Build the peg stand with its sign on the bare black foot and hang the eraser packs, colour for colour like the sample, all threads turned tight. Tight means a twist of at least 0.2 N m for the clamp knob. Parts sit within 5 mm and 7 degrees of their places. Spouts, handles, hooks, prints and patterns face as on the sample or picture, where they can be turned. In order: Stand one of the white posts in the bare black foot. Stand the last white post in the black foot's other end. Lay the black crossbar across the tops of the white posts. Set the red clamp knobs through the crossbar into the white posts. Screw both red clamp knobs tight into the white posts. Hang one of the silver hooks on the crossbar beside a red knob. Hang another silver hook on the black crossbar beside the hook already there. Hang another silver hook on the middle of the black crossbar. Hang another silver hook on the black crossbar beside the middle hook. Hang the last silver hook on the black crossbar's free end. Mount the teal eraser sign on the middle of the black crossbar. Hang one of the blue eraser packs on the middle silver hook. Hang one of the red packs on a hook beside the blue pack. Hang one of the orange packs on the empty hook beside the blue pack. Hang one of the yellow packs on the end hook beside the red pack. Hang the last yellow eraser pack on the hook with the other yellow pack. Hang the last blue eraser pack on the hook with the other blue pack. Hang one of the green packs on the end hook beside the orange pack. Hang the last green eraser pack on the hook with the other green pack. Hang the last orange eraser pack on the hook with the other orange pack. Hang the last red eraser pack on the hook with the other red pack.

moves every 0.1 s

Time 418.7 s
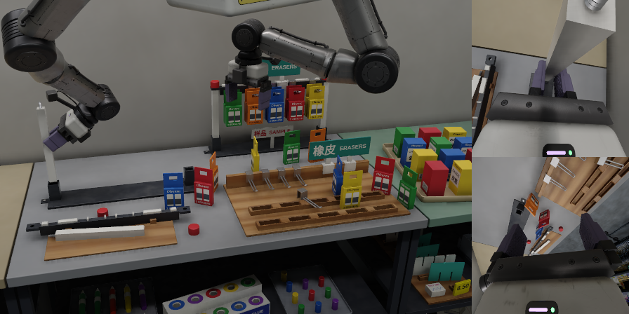C525 R511617576500600500581500441094e588585550 L379642562421557481476500597019e397561513

L499507500
L500509500
L500511500
L500515500
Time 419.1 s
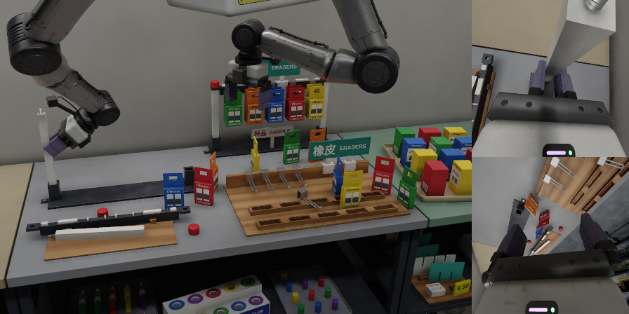C525 R511617575500600500581500441094e588585550 L378646562420557481477500597019e400563513

L500518500
L500521500
L500519500
L500513500
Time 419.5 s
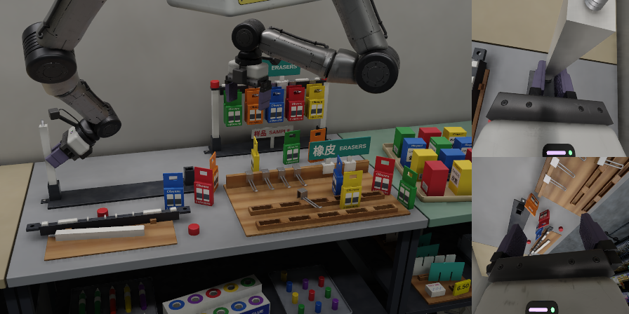C525 R511617576500600500581500441094e588585550 L378654562420557481477500597019e406568515

L500507501
hold
hold
L500500500500500500500
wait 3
L500500500500500500514
hold
hold
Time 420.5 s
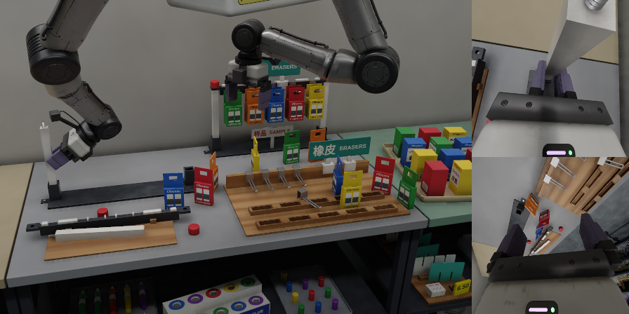C525 R511617576500600500581500441094e588585550 L379655562420557481477500597019e408569516

hold
hold
hold
hold
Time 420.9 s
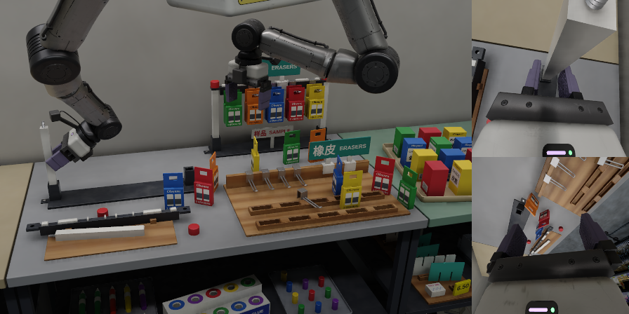C525 R511617576500600500581500441094e588585550 L379655562420557481477500597033e408569516

L504497501
L511494502501501499500
L519491501501501497500
L525490498501500493497
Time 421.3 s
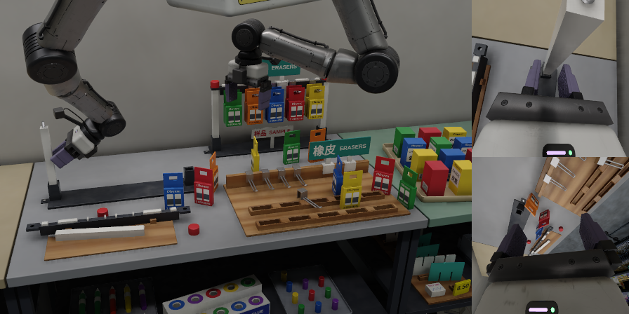C525 R511617576500600500581500441094e588585550 L383653563421559482478500597033e406568515

L530496488503501483500
L533505475505501472500e472491461
L533512464506502464500e471490451
L532515464506502462500e476491448
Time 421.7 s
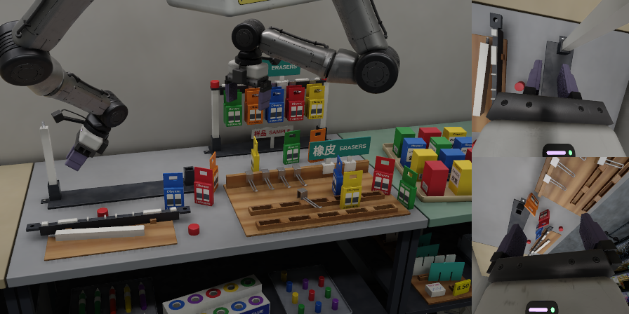C525 R511617575500600500581500441094e588585550 L396654554447584488480502598030e396565500

L532515463506502462500e482493449
L532515463506502461500e486492451
L532514463507502461500e491493456
L532512463507501461500
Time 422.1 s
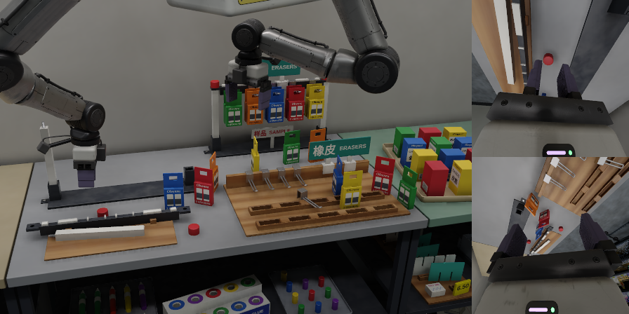C525 R511617576500600500581500441094e588585550 L410660539499600497484503599030e390562480

L531511464506501463500
L528511466506502464500
L527513468506502466500
L525516468506501467500
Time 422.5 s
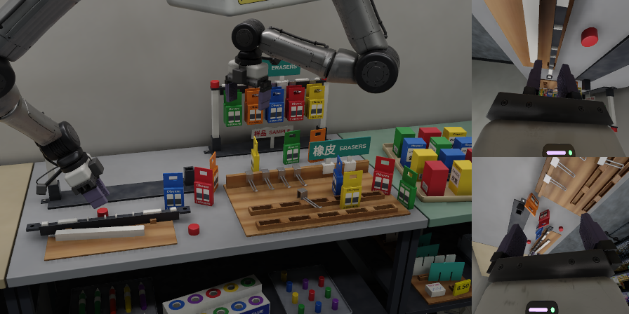C525 R511617575500600500581500441094e588585550 L422664524549587504488502599030e392563468

L521517474505500473500
L513516486504500484500
L506512496502500494500
hold
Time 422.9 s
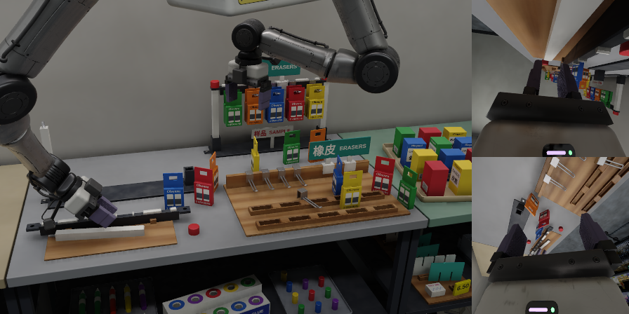C525 R511617576500600500581500441094e588585550 L428671517570571508489500599030e400571466

L500502499
L499500500500500500500
hold
L500500500
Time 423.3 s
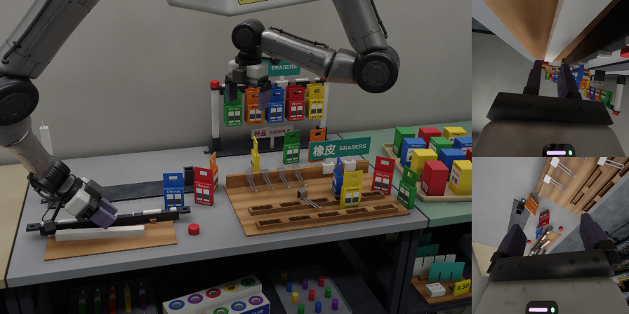C525 R511617576500600500581500441094e588585550 L428671517570571508489500599030e400572466

L500505499
L500512499500501500500
L501517500
L501518501
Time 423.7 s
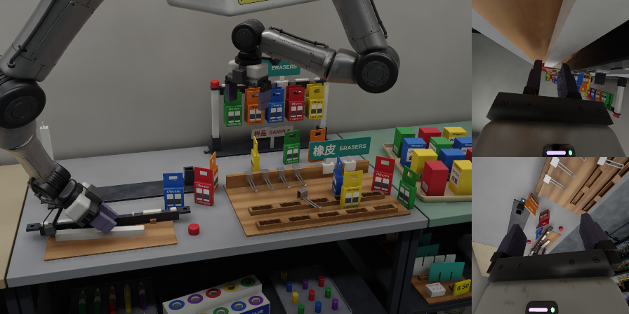C525 R511617576500600500581500441094e588585550 L428675517570571508489500599030e403574469

L501514500500500500483
hold
hold
hold
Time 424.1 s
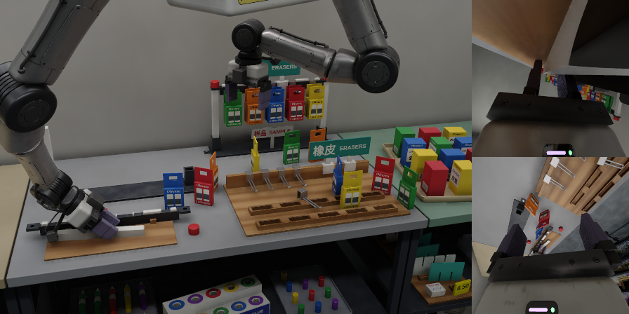C525 R511617576500600500581500441094e588585550 L429679517571570508489500599027e406577471

hold
hold
hold
hold
R501501499502493501500 L500496500500500500490
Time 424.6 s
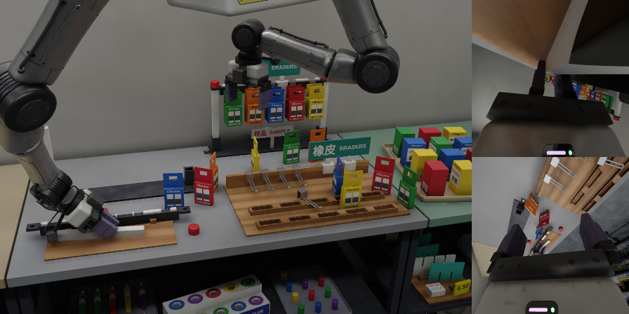C525 R511617575500600500581500441094e588585550 L429679517570571508489500599019e406577471

R501503498506482503500 L499489500
R502505497510472504500 L499479500
R502506496512467505500 L500470501500500501500
R502506496512464506500e526484536 L502461506502502503500e475474484
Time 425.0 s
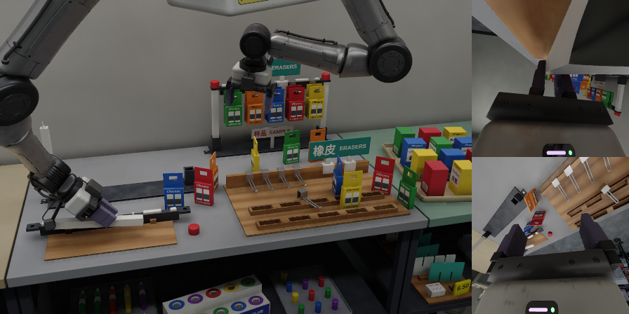C525 R512620574491599513597512480094e596581559 L429669517569572508490499599019e400572466

R502506496512463506500e524483538 L504452514504506506500e472469488
R502506496512464506500e520482537 L507449525508510511500e473469496
R501506494512464506500 L511452535512513516500
R502506494512464506500 L517459543515517520500
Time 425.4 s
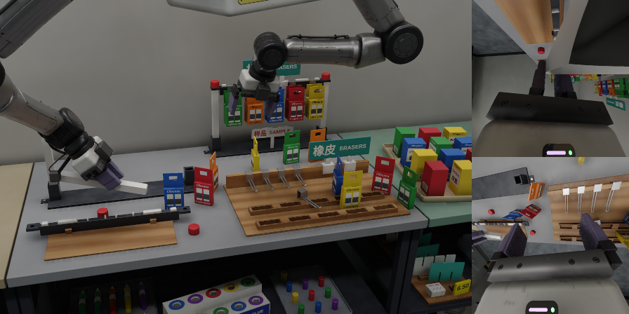C525 R513622572473594520591519536094e605574574 L432649529555583508507486599019e389559464

R502506495512464506500 L521467549517520523500
R502506494512464506500 L524476550518521525500
R502505493512464506500e505484533 L526483549518521526500
R502506493513464505500e502485533 L527489548519521526500
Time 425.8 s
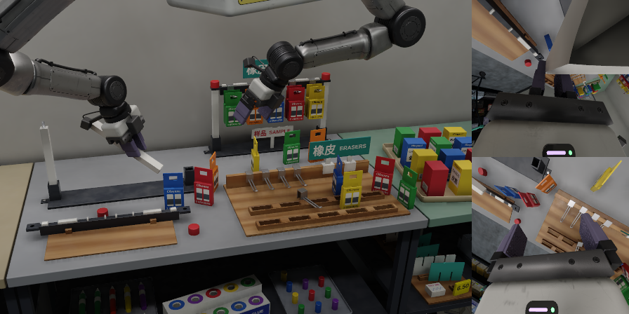C525 R513625569455587517558514580094e609567587 L443639549526595519544471585019e388560477

R502506493513464505500 L528494547519521527500
R502505493511465505500 L530498543519521527500
R502505493510468505500 L532502540519521526500e528523537
R502504495507477504500 L532505539519522527500e530521537
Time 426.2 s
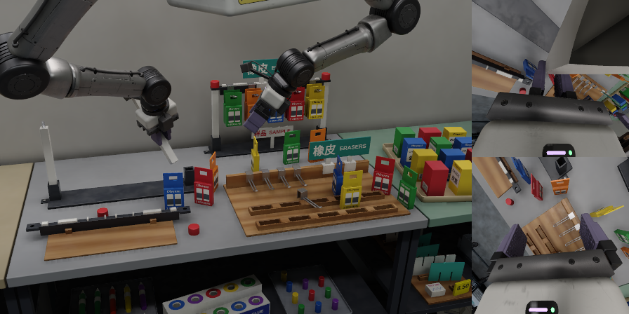C525 R514627566442582506512501599094e608561599 L455639568499591541578475557019e398569493

R501502497503489502500 L532508537519522527500e533520535
L531513533518520525500e535518530
L528519529517519524500e536517526
R499500500500501500500 L521522522513515518500e531514518
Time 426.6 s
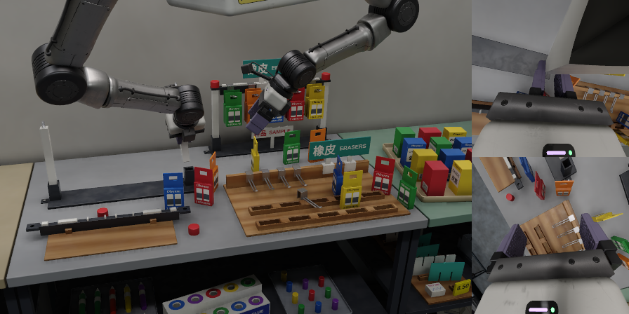C525 R514627566441581504507500600094e608560601 L468645581484574566596496528019e412577507

L511521511507508510500e520510509
L502515502
L499508499
L499502500
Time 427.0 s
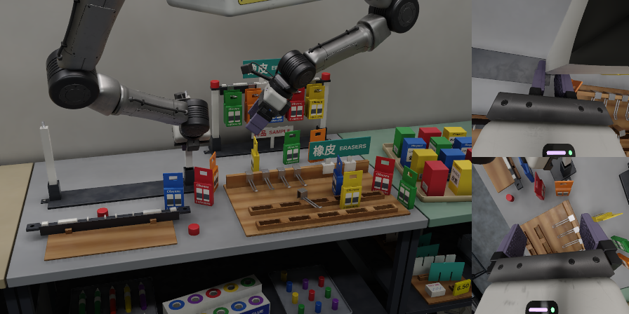C525 R514627566441581504507500600094e608561601 L470650583483571569597500524019e418580509

hold
hold
L499504500
L499508501
L500512501500501500500
